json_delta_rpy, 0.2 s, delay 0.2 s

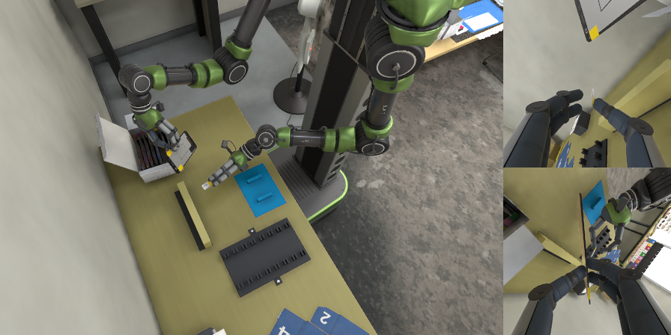R 581 -65 1041, -24 71 -66, -67 38 64, 0, tips 0 -8 144, 12 6 145, -12 6 146. L 522 77 958, 97 23 7, 16 -39 -91, 14, tips 0 17 145, 12 -14 147, -12 -14 146. Base. Camera 673 537 1963, -25 -38 -89, -84 55 0

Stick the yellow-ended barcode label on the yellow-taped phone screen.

{"right": {"position": {"x": 10.2, "y": 30.8, "z": -13.2}, "rotation": {"roll": -0.2, "pitch": 0.3, "yaw": -0.2}}, "left": {"position": {"x": -9.0, "y": 12.5, "z": 17.9}, "rotation": {"roll": -6.4, "pitch": -2.5, "yaw": 2.7}, "grip": 0.10}}
